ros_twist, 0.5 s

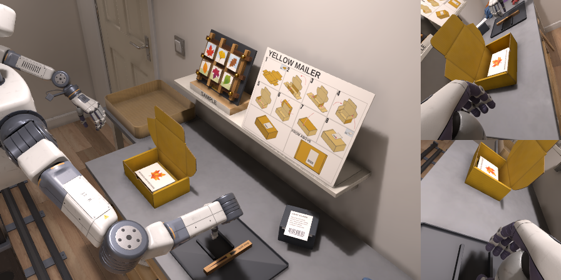R 479 -414 910, 0 0 -100, 34 94 1, 38, tips 15 20 124, 21 73 125, 4 73 125, -12 74 122, -27 76 109. L 389 291 988, 5 -7 -100, -47 88 -9, 50, tips 15 -14 124, 21 -79 126, 4 -79 125, -12 -80 122, -27 -82 109. Base. Camera -53 -1118 1899, 49 65 -58, 79 -61 -1

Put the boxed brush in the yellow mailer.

right_twist: {linear: {x: 0.005, y: -0.124, z: -0.011}, angular: {x: 0.00, y: 0.01, z: 0.57}}
right_gripper: {position: 0.039}
right_thumb: {thumb_x: 0.000, thumb_y: 0.000, thumb_z: 0.000}
right_index: {index_x: 0.000, index_y: 0.000, index_z: 0.000}
right_middle: {middle_x: 0.000, middle_y: 0.000, middle_z: 0.000}
right_ring: {ring_x: 0.000, ring_y: 0.000, ring_z: 0.000}
right_little: {little_x: 0.000, little_y: 0.000, little_z: 0.000}
left_twist: {linear: {x: 0.000, y: 0.000, z: 0.000}, angular: {x: 0.00, y: 0.00, z: 0.00}}
left_gripper: {position: 0.050}
left_thumb: {thumb_x: 0.000, thumb_y: 0.000, thumb_z: 0.000}
left_index: {index_x: 0.000, index_y: 0.000, index_z: 0.000}
left_middle: {middle_x: 0.000, middle_y: 0.000, middle_z: 0.000}
left_ring: {ring_x: 0.000, ring_y: 0.000, ring_z: 0.000}
left_little: {little_x: 0.000, little_y: 0.000, little_z: 0.000}
cmd_vel: {linear: {x: 0.000, y: 0.000}, angular: {z: 0.000}}
